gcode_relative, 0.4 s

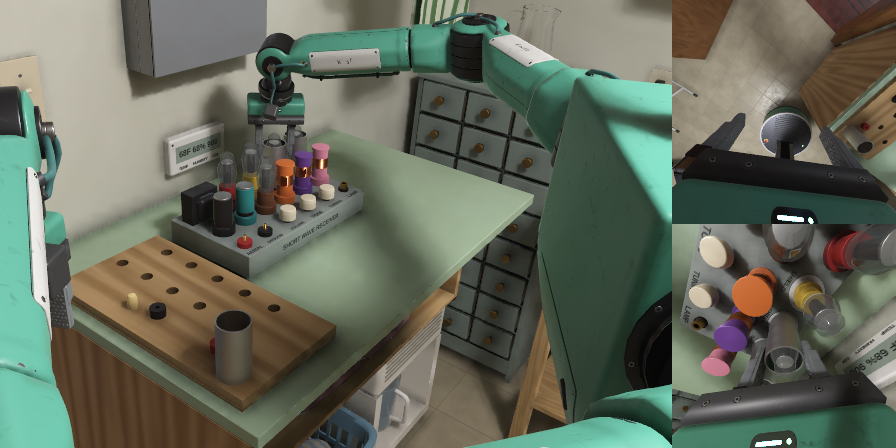R 585 -703 1029, 6 -20 -98, 96 29 0, 50. L 622 135 1165, 0 0 -100, 0 -100 0, 110. Base. Camera 310 555 1572, 9 -87 -49, -99 -14 6

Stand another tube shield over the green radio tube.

T1 G91 G1 X-0.1 Y0.7 Z0.3 A0.1 B-0.1 C0.0 S45.0
